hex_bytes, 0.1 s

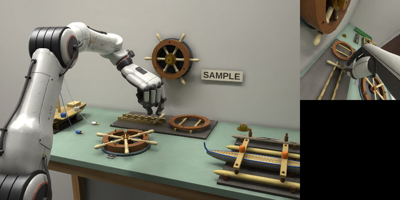R -5 366 1150, 7 100 6, 88 -4 -48, 0, tips 30 55 178, 30 90 178, 8 51 103, -13 47 96, -28 48 88. Base. Camera 436, -1 27 96, 100 3 0

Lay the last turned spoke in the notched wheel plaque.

83A7FC8297F88047CDFFF800800800800800800800800800800800800800800800800800800
